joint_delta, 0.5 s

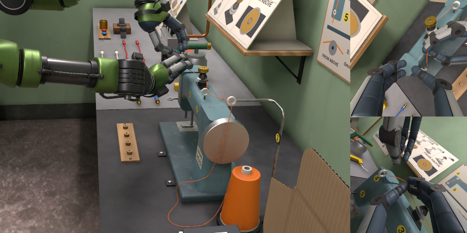R joints -15 8 71 65 -44 -42, 644 56 243, 80 59 12, 24 -51 83, 0, tips 0 -7 145, 12 6 146, -12 5 146. L joints -1 14 95 32 -103 28, 640 124 267, 65 -22 -73, -70 -55 -45, 10, tips 0 14 145, 12 -13 147, -12 -13 147. Torso joints 804. Base. Camera 413 -1010 618, 18 88 -44, 98 -17 5

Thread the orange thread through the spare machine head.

R463464487668575513500t500500500i500500500m500500500 L586451451584544228500t500499500i500501500m500500500 B500500500
